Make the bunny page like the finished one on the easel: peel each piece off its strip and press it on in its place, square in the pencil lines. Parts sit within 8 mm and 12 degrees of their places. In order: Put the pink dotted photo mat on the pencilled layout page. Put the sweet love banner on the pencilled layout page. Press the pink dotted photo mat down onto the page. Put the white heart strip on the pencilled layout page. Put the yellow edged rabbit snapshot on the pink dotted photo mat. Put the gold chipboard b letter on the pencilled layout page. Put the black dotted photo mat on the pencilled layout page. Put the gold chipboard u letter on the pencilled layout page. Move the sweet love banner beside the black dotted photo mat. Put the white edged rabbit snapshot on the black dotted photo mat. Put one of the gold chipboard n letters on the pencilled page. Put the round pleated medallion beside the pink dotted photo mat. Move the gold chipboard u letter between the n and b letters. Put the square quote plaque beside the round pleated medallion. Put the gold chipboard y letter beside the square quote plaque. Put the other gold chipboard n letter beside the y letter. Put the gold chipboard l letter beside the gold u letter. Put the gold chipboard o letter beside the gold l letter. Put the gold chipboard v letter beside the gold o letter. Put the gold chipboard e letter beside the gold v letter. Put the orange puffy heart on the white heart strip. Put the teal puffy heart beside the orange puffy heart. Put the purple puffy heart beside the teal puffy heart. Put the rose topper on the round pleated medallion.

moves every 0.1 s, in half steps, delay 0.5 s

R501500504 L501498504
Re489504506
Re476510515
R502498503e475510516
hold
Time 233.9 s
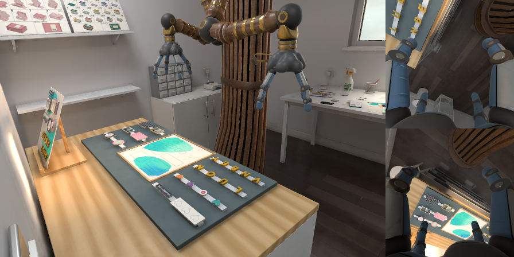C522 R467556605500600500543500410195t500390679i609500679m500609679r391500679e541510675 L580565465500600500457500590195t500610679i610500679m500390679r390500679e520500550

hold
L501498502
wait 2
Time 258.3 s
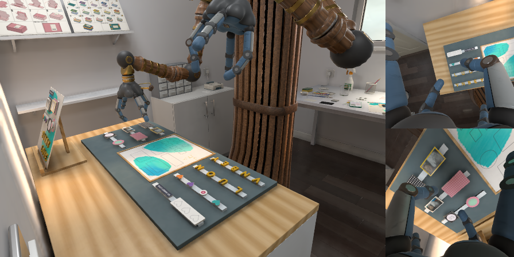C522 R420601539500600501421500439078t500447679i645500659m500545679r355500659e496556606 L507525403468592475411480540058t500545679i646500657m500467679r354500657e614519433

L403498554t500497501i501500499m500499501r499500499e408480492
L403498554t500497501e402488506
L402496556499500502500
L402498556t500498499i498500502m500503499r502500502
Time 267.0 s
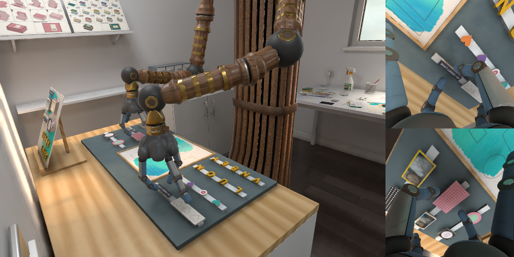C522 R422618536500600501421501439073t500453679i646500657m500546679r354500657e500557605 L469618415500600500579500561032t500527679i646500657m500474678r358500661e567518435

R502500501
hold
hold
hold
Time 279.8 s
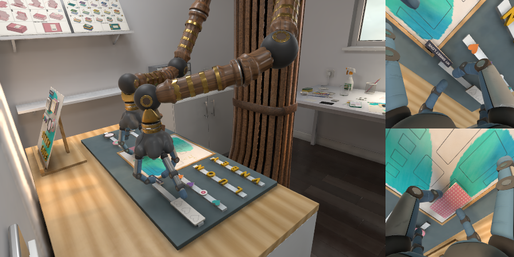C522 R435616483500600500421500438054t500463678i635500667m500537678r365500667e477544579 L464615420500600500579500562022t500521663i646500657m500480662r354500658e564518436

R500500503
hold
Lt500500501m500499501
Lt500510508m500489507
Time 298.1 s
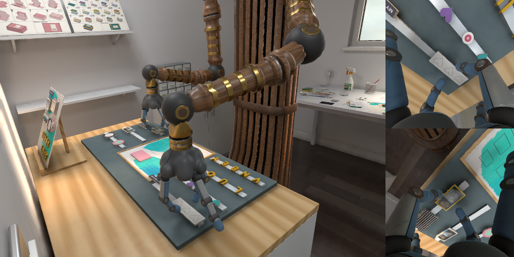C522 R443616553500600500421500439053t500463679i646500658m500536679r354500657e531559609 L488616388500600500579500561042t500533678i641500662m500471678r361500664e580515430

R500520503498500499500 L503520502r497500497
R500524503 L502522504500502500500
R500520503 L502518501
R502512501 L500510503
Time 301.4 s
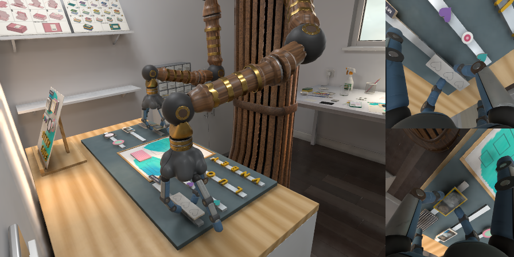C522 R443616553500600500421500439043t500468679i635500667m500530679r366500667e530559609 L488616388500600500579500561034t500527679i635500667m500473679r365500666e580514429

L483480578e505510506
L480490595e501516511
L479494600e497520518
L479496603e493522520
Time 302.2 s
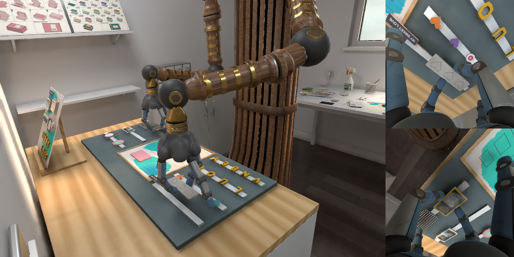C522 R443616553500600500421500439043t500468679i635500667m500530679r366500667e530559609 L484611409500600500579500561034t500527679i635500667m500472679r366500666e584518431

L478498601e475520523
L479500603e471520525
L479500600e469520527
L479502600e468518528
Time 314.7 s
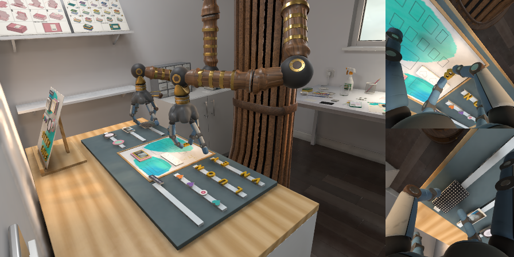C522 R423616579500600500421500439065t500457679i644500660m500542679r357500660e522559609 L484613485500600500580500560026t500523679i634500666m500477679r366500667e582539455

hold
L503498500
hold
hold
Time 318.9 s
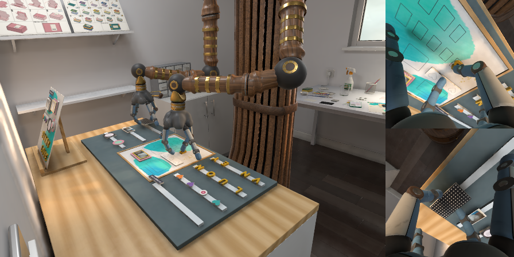C522 R424616579500600500421500439054t500463679i639500664m500537679r365500667e522559609 L477619483492600494579510560031t500524678i645500658m500473679r355500658e581540456

R510472470 L515466481t500506502m500498500
R519476442 L533458457501500498500t500501500
R526484417 L549466436504498495500t500499499e542478462
R530490405 L558480424505498494500e549476459
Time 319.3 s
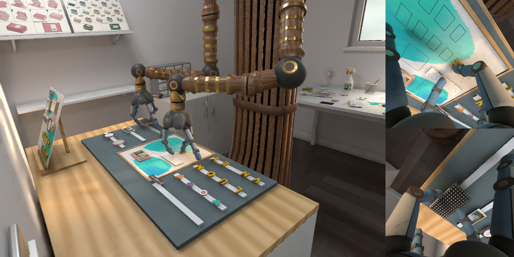C522 R424615578500600500421500439054t500463679i639500664m500537679r365500667e522559609 L476619483492600494579510560033t500526679i646500657m500473679r355500658e581540456

R531496400498500499500 L562492416505500494500e554476466
R530498402 L562496416505500494500t500499499e553476470
R529498403 L560498418505498494500r499500500e549476472
R529500403 L560498418503498492500
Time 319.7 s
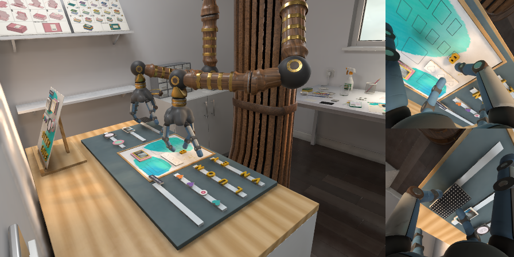C522 R426611569500600500421500439054t500463679i639500664m500536679r365500667e521559608 L481612476493600495579509560039t500530680i646500657m500472679r355500658e588537451

R529500403 L560498418502500494500
R528498401 L559498419
R528498401e435486480 L559500419
R529498403e430484476 L560504418
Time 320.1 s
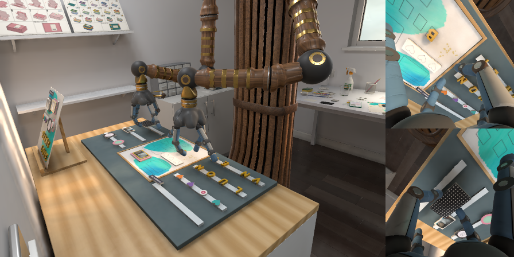C522 R433610545500600501421501439054t500463679i639500664m500536679r365500667e514559607 L496611456497600499579503561037t500528679i646500657m500471679r354500658e601532444

R527498405e432482468 L557510425
R529498403 L547516438
R527498402 L533518457
R527498402 L517518481
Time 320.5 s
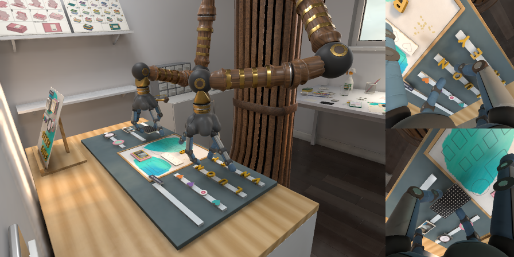C522 R439610525500600501421501439054t500463679i639500664m500536679r365500667e503557603 L507611440499600500579500561037t500528679i646500657m500471679r355500658e612527440

R527498402 L506512495
R527498402 L502504501
R527498402
R529500403
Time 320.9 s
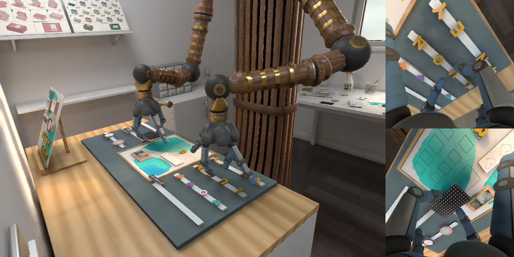C522 R445610504500600501421501439054t500463679i639500664m500536679r365500667e489553595 L518614424500600500579500561037t500528679i646500657m500471679r355500658e620524439

R525506411
R521516423
R516518447
R507518475
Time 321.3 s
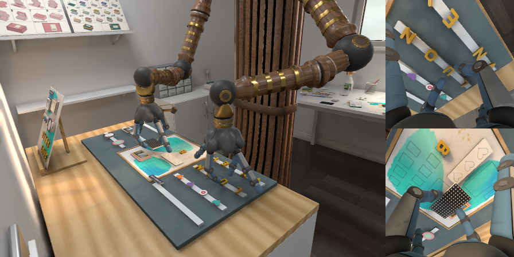C522 R451611482500600501421501439054t500463679i639500664m500536679r365500667e480545579 L520616422500600500579500561037t500528679i646500657m500471679r355500658e621524440

R502512494
R499504502
hold
hold
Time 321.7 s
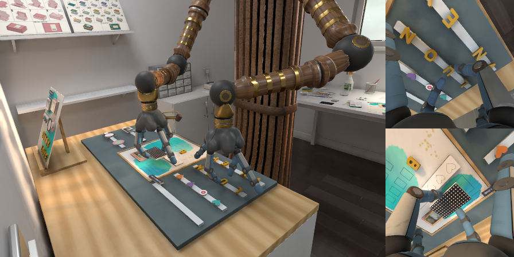C522 R457614463500600501421501439054t500463679i639500664m500536679r365500667e477537564 L520616422500600500579500561037t500528679i646500657m500471679r355500658e621524440

hold
hold
hold
R499498504 L499498504
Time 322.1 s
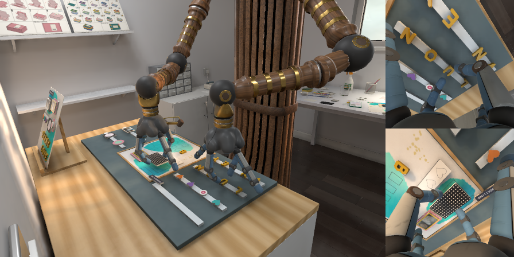C522 R457616461500600500421500439054t500463679i639500664m500536679r365500667e477537563 L520616423500600500579500561037t500528679i646500657m500471679r355500658e621524440

hold
L499498504
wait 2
R501510506 L500508503
R501522506 L500518503e488500499
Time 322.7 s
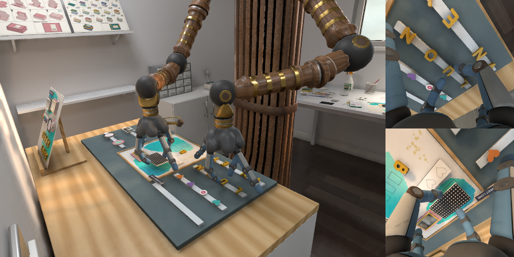C522 R457616461500600500421500439054t500463679i639500664m500536679r365500667e477537564 L520616423500600500579500561037t500528679i646500657m500471679r355500658e621524440

R501524506 L500520503
R500518503 L499516502500500500500
L499508504
hold
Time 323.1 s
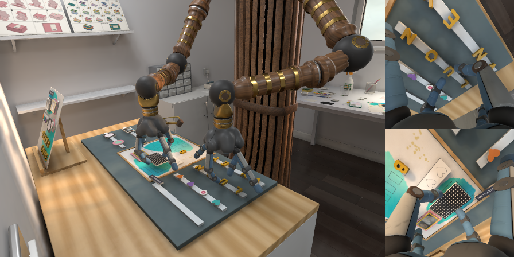C522 R457617461500600500421500439054t500463679i639500664m500536679r365500667e477537564 L519617423500600500579500561037t500528679i646500657m500471679r355500658e620524440

R502498504t500503499m500497499 Lt500498500m500503500
Rt500501500m500499500 Lt500492500m500509500
Rt500499500m500501500 Lt500493500m500507500
R500498503502500501500t500498500m500501500 Lt500497499i496500503m500505498r501500501
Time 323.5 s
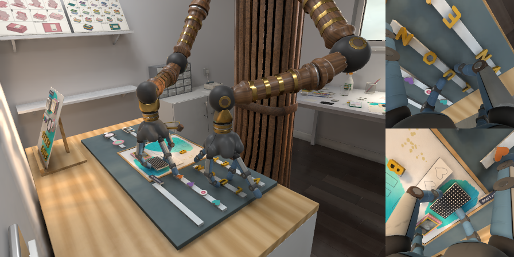C522 R457621461500600500421500439054t500463679i639500664m500536679r365500667e478537563 L519621423500600500579500561037t500528679i646500657m500471679r355500658e619525440

Rt500498500m500502500 Lt500498499i494500505m500504498r503500502
Rt500498500m500503500 Lt500497499i493500506m500505498r504500503
Rt500498500m500503500 Li494500505m500504499r503500503
Rm500503500 Li494500504r507500505
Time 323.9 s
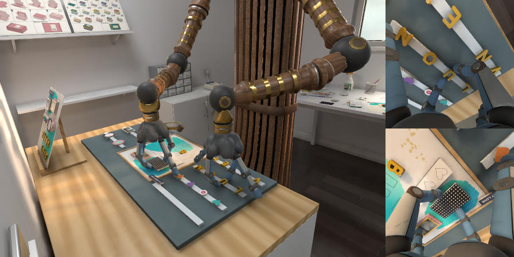C522 R457621461500600500421500439056t500462680i639500664m500537679r365500667e478537563 L519621423500600500579500561025t500522679i646500657m500477679r355500659e619525440

Rm500501500 Li496500503
Li497500502r504500503
R500496503i502500498r496500497 Lr502500501
R500484503496500502500 L500494503
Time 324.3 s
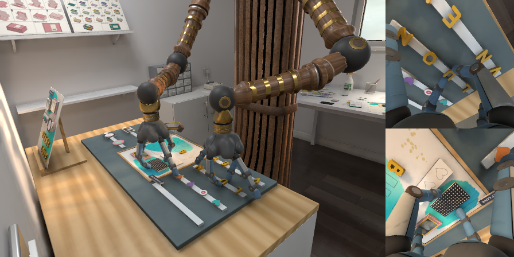C522 R457621461500600501421500439060t500459680i639500664m500540679r365500667e478537563 L519621423500600500579500561023t500522679i639500663m500479679r359500661e619525440

R496474499494500505500i504500497r494500495e493504510 L500488503
R475480486491500511500r494500495e485492496 L500482503
R453492472490500513500r494500495 L500480503
R462500474494500508500i505500496r495500496 L502482501
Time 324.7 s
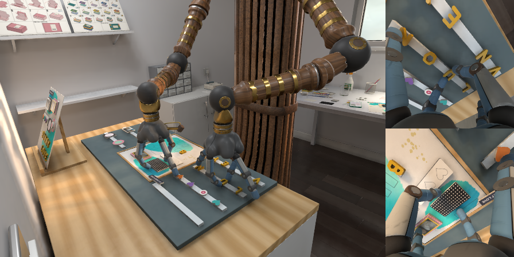C522 R457621461500600500421500439062t500459680i639500664m500541679r364500665e478537563 L519621423500600500579500561023t500522679i634500667m500479679r365500666e619525440

R480504487i505500496 L502486501
R492508497499500502500i505500496 L500490503
R498510503t500501500
R502506504
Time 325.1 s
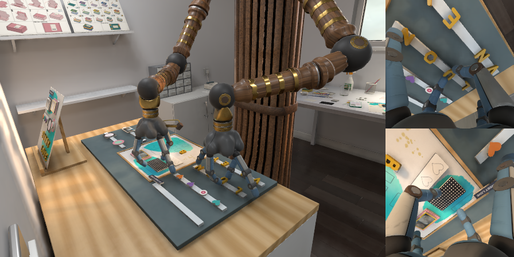C522 R450618457493600494421491439062t500459680i641500662m500541679r357500660e476536563 L519617423500600500579500561023t500522679i634500667m500479679r366500666e620524440

hold
R499506502t500499500
hold
R499502502 L499496502
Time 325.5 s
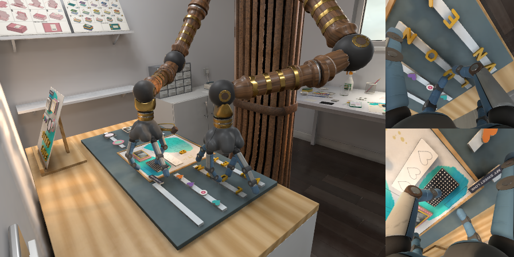C522 R449619455492600494421490439062t500459679i645500658m500541679r354500658e475534561 L519616423500600500579500561023t500522679i634500667m500479679r366500666e620523439

R499488504 L497484508500498500500
R496472512t500502500m500496499r500500499 L492472517500496500500
R485460539500500500500t500501500m500497499r500500499 L483472532500496500500
R473460568502500497500t500502499i496500503m500495498r504500503 L475482549500496500500
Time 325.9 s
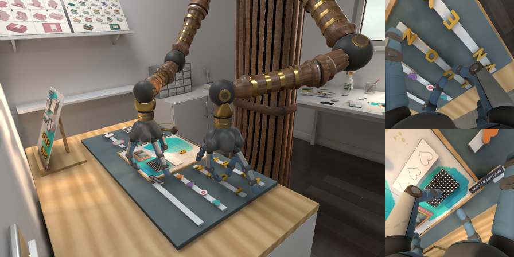C522 R449619455493600495421491439061t500460678i646500658m500541679r354500658e475534561 L519616423500600500579500561023t500522679i634500667m500479679r366500666e620523439

R463472590505500494500t500501500i500500499m500501500r499500499 L468490558500496500500
R457484603505500494500t500502499i498500502m500498499r501500501 L468494558498496499500e466514504
R454494606505500494500i496500503m500498500r503500503 L467496556500494500500e466514504
R454500606506500495500 L469498554
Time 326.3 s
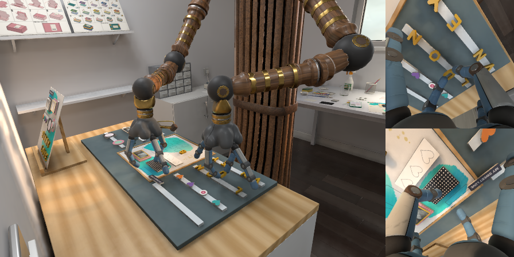C522 R447614458492600494421490439058t500461679i646500658m500538679r355500658e475536565 L517612426500600500578500563023t500522679i634500667m500479679r366500666e620524439

R454502606506500495500i493500505r505500504 L469498554500498500500
R454500606506500495500t500499501i506500495m500501501r496500497e503514552 L469498557t500497498m501502499
R454500609i506500495m500500501r495500496 L469498557
R454500609t500501500i502500499m500498499r499500500 L469498557
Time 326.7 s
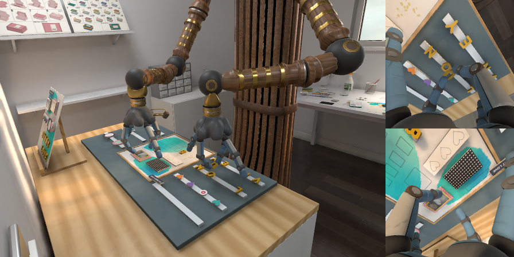C522 R438610479496600496421495439054t500462678i643500660m500537678r357500659e476544580 L510611438500600500575500566023t500522679i634500667m500479679r366500666e614527441

R454500609t500499500i503500498m501500500r499500499 L466498557
R454500609t500502499i499500501m500497499r501500501 L467498556
R456500607t500501501i502500498m500502501r497500497 L469500554e459512511
R454500606t500501500i499500500m500499500r498500498 L469500554t500499500m499504498e459510511
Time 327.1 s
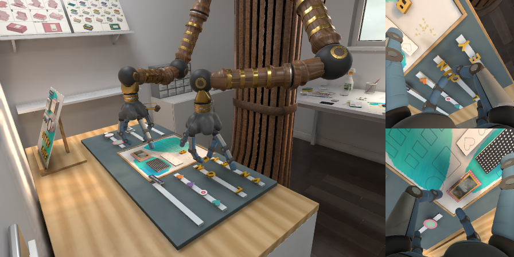C522 R428610501500600499421499438054t500462678i643500660m500536678r355500659e479548593 L503610449500600500575500567022t500521678i634500667m500478679r366500666e607531444

R454500606t500501500i497500503m500498500r501500500 L467500556e459512514
R456502607t500501500i502500499m500502500r496500496 L469498557t500502502i512500491m500500501r488500491
R456502607m500502501r495500496 L470498555t500498502m500501502
R457506603 L469498554t500499500i508500494m500501500r492500494
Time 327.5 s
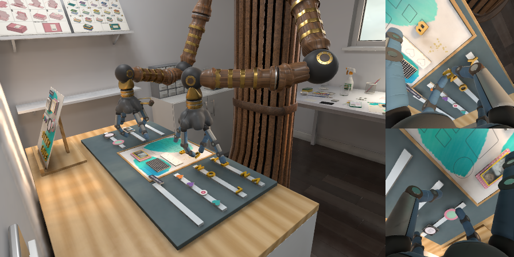C522 R418610524500600499421499439051t500463678i644500659m500534678r357500660e486553603 L496610461500600500575500567019t500519677i634500667m501480678r366500666e599534447

R463514588 L469500557t500497499i499500501m500503499r503500502
R472520569i502500498 L469500554i501500499m500502499r499500499
R486516537 L478502541t500498499i499500501m500503499r502500502
R497506513 Li498500501r504500503
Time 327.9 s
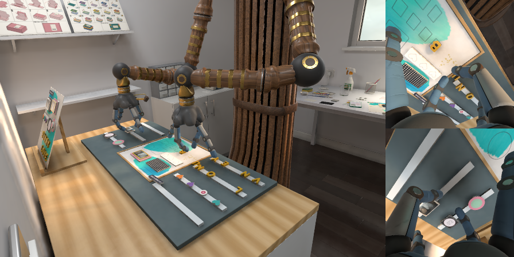C522 R408611547500600499421499439052t500464678i645500659m500535678r358500661e491555609 L489610473500600500575500567019t500520679i643500660m500481679r357500660e590537451

L500500503i497500503r507500506
Lt500499500i497500502
Li495500504r504500503
Lt500502502i505500496m500497502r492500493
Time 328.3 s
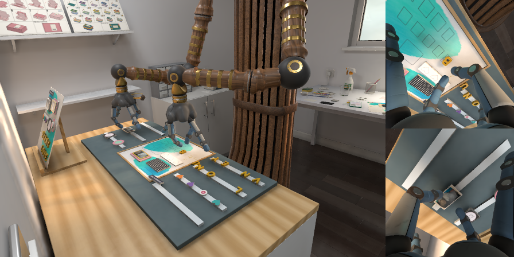C522 R402614561500600499421500439052t500464679i644500659m500536679r354500657e493555612 L482611484501600500575500567013t500517678i644500660m500484678r356500659e582540456

Lt500501500i505500495m500500501r492500493
Lt500501501i506500495m500497502r492500493
Li502500498m500499501
Li505500496
